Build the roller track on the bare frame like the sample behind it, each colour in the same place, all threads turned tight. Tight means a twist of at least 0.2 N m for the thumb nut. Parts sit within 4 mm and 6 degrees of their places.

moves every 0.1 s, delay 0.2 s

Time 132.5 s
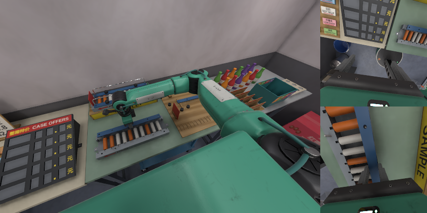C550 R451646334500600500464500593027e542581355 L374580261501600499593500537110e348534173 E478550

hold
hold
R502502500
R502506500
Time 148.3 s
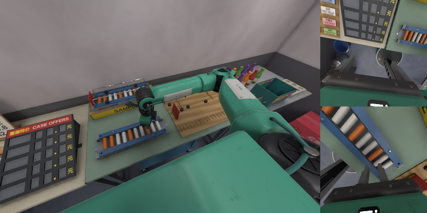C550 R483634329499600500522500598026e575578354 L373580262501600499593499537110e348534173 E478550

R527494521500518500500
R525495519500517500500
R523496517500516500500
R521497516500515500500
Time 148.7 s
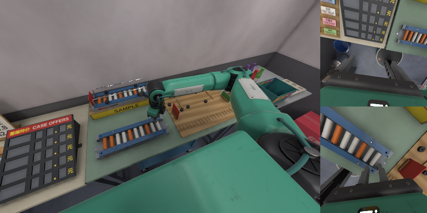C550 R495631339499600501550500587026e588575350 L373580262501600499593500537110e348534173 E478550

R522497517500515500500
R523497518500516500500
R525497519500517500500
R526498520500518500500
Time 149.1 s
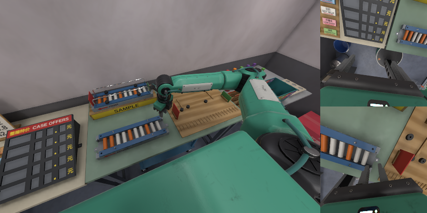C550 R503630346499600501566500575026e598573346 L373580262501600499593500537110e348534173 E478550

R527499521500519500500
R527500521500519500500
R526500520500519500500
R522500517500516499500
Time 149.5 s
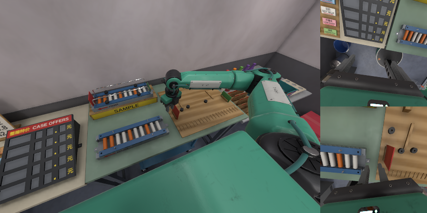C550 R514630354499600500584500555026e608572341 L373580262501600499593500537110e348534173 E478550

R517499512500511499500
R510499506500506500500
hold
R501500500
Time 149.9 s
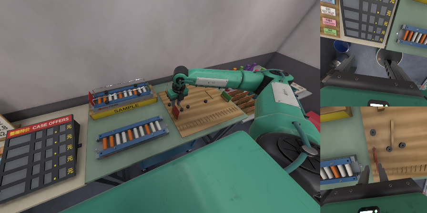C550 R522630361500600500593500537026e612571337 L373580262501600499593500537110e347534173 E478550

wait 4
R500499499
hold
R500499499
hold
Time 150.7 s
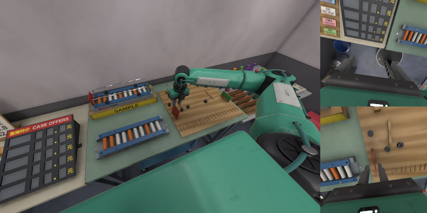C550 R522630361500600500593500536026e613571337 L373580262501600499593500537110e347534173 E478550

hold
R501505499e499498501
R501511499
R500517500
R500520500
R501518499
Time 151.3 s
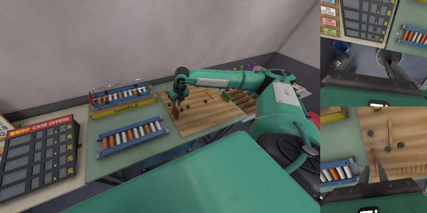C550 R522633361500600500593500536026e612572337 L373580262501600499593500537110e347534173 E478550

R501514499
R501507500
hold
R500500499
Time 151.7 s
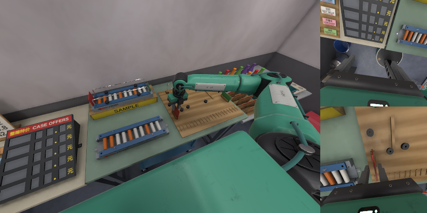C550 R522641362500600500593500536026e612574337 L373580262501600499593500537110e347534173 E478550

hold
R501499499501500500474
hold
hold
hold
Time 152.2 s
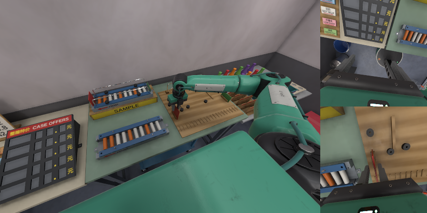C550 R522641361500600501593500536009e612574337 L373580262501600499593500537110e347534173 E478550

R500498499
R500493499
R500486499
R496476496
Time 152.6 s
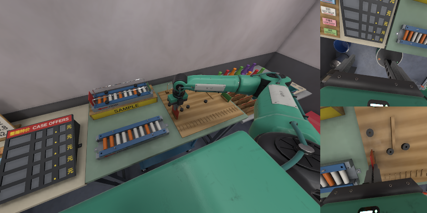C550 R522640361500600501593500536003e612574337 L373580262501600499593500537110e347534173 E478550

R488471492
R473475485
R460482479
R453487475e456500525
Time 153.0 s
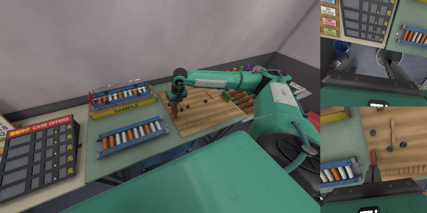C550 R516630359499600501593500536003e608572340 L373580262501600499593500537110e347534173 E478550

R451490474
R451491474
R451491474
R451492474
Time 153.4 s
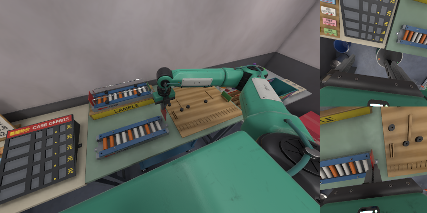C550 R496625348500600501593500536003e589573350 L373580262501600499593500537110e348534173 E478550

R451493474
R451495474
R451496474e443499507
R451497474
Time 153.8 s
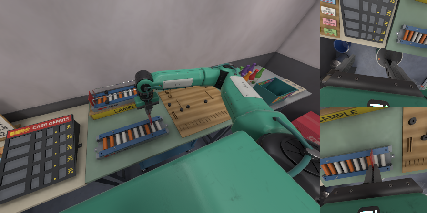C550 R475623337500600501593500536003e566574356 L373580261501600499593500537110e348534173 E478550

R453497474
R459498477
R467499482
R474499486
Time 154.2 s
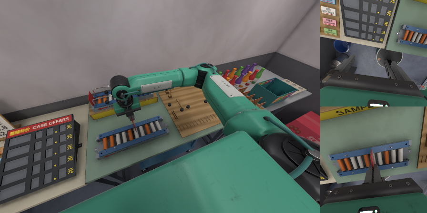C550 R455622327500600501593500536003e543574356 L373580261501600499593500537110e348534173 E478550

R475500486
R468501483
R459502478
R453502475
